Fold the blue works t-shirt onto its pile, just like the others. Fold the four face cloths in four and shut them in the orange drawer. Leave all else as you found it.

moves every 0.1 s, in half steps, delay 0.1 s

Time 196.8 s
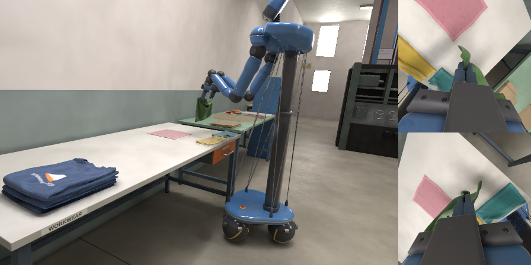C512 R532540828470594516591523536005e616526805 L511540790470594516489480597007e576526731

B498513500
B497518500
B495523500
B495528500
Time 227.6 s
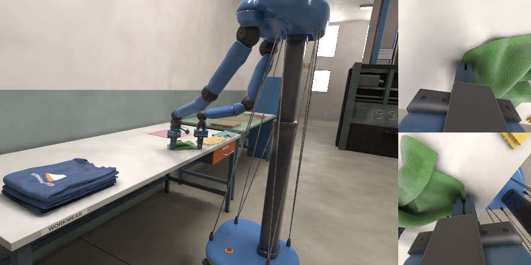C512 R511617671499600500599501513008e587531664 L465617654491599505543499590003e519517604

R502480501502500499495 L500480500500498500500
R500464500 L501466498
R500452500501500502500 L505452496500496500500
R500446500501500504500 L505444496500496500500
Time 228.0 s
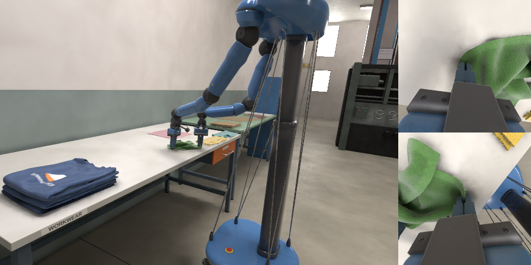C512 R511612672499600500599501513005e589532664 L465613654491599505542499591003e522520601

R499442502503500503500 L505442496500494500500
R497440503503498503500 L507440496500492500500
R495438505504498505500 L508438492502488501500
R496434507504498505500 L508434490502486501500
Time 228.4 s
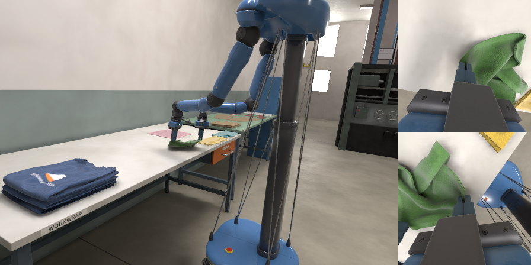C512 R511600672496600502599504514005e592533663 L466600653490599505538499592003e528524596

R496432507504496505500 L508430485505482503500
R494430508504496507500 L510428485505478505500
R492430510504496507500 L512432482505476505500
R492432510504496507500 L512432482505476505500
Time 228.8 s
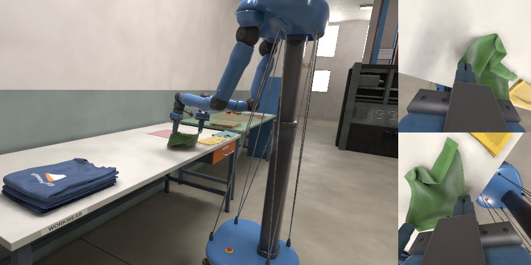C512 R510585674491600505598508516005e594533663 L468584650487599507526496597003e533528590

R492436510504494507500 L512434482505478505500
R492438510506494507500 L514438482505480503500
R492440510506496507500 L514442484507482502500
R494444508504496507500 L514446484507482504500
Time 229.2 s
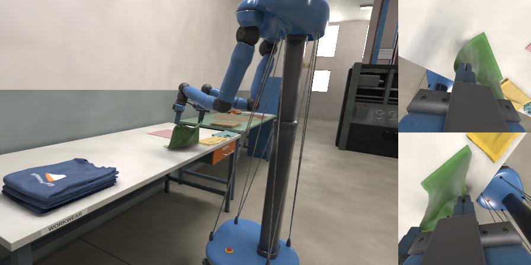C512 R508570676486599508597512520005e593533663 L471570646482598509510492599003e537530586

R494448508504494507500 L514446484505484505500
R494448508506494507500 L517448485505484503500
R494450510506494507500 L517452485505484503500
R494452508504494507500 L519452485507486504500
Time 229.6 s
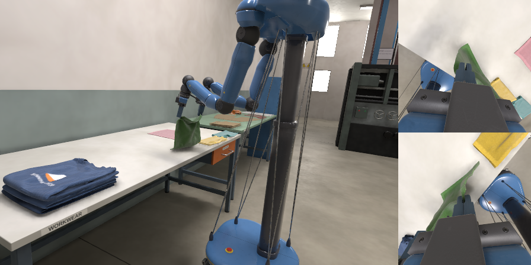C512 R507558678480597511596517524005e591533663 L474558643478597512497488599003e540531584

R494454508504494507500 L518454483507486504500
R494456508507494509500 L520456482505488505500
R494462508506494507500 L519462485505490503500
R495470505505496505500 L515470488505490503500
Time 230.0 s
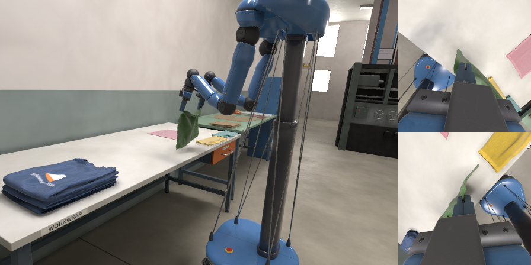C512 R506548680474596513593521529005e589532664 L478548639474595514488482598003e543532582

R497480505504496505500 L510480491
R499488502 L507488496502496501500
hold
R498498501
